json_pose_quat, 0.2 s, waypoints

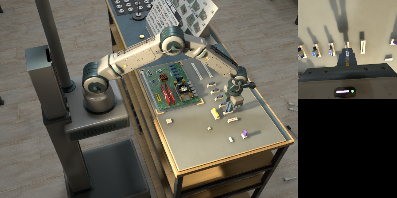R 662 -198 52, 0 0 -100, -2 -100 0, 7. Base. Camera -25 -1017 1257, 20 63 -75, 95 -32 -1
{"arm": {"position": [0.662, -0.198, 0.052], "rotation": [0.001, 1.000, -0.008, 0.000], "gripper": 0.007}, "base": [0.000, 0.000, 0.000]}

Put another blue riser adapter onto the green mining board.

{"arm": {"position": [0.658, -0.189, 0.092], "gripper": 0.000}}
